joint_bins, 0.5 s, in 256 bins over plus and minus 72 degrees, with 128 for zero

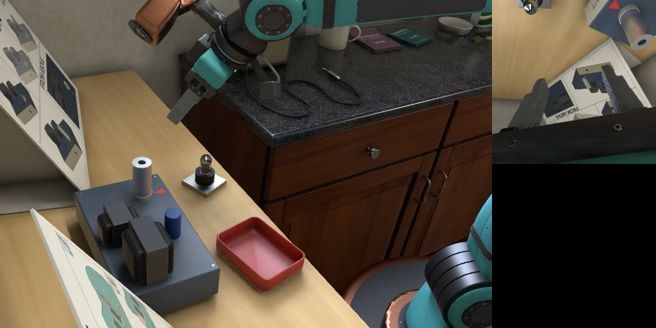R joints 11 -12 113 -15 51 28, 616 -155 984, 43 -29 -85, 54 84 -1, 65. Camera 743 587 1396, -25 -78 -57, -97 24 10

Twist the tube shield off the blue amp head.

97 132 135 73 138 211 150
